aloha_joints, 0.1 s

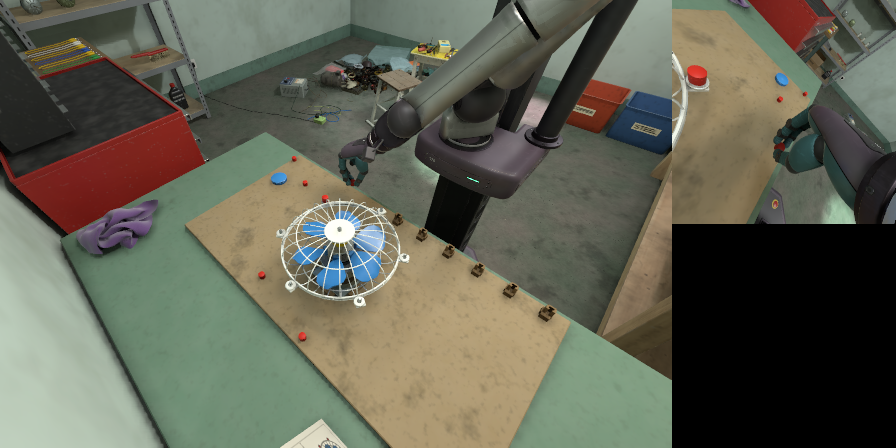R joints -53 33 -71 140 -14 13 81, 335 -154 87, 1 -1 -100, 19 -98 1, 6, tips 15 34 124, 24 54 126, 6 57 125, -10 42 56, -22 41 52. Torso joints 668. Base. Camera 795 263 626, -45 -48 -76, -70 71 -3
[-0.923, 0.578, -1.245, 2.436, -0.241, 0.229, 1.420, 0.07, 0.015, 0.034, 0.124, 0.024, 0.054, 0.126, 0.006, 0.057, 0.125, -0.010, 0.042, 0.056, -0.022, 0.041, 0.052, 0.668, 0.000, 0.000, 0.000]

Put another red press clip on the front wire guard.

[-1.287, 0.486, -1.518, 2.299, -0.233, 0.670, 1.522, 0.00, 0.016, 0.043, 0.121, 0.023, 0.049, 0.124, 0.006, 0.053, 0.123, -0.010, 0.041, 0.057, -0.022, 0.042, 0.051, 0.667, 0.000, 0.000, 0.000]
